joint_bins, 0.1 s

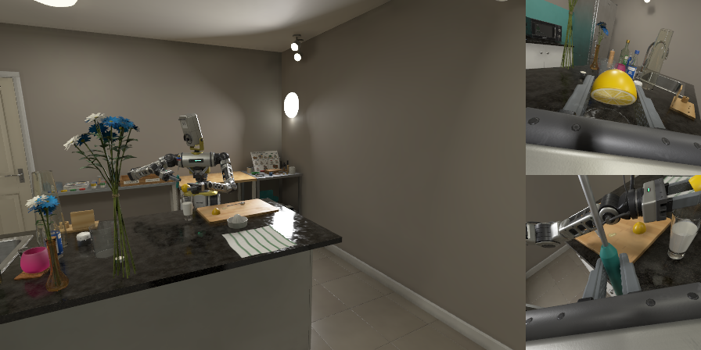R joints 50 60 -46 120 -73 43 -30, 431 -84 217, 28 88 -37, 95 -31 0, 19. L joints 45 12 -39 78 -153 12 9, 674 5 207, 83 -55 10, -56 -83 0, 54. Torso joints 467. Base. Camera 2428 346 608, -98 8 -18, 9 100 -1

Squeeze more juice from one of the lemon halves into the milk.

128 128 128 128 128 128 128 0 128 128 128 128 128 128 128 102 128 128 128 128
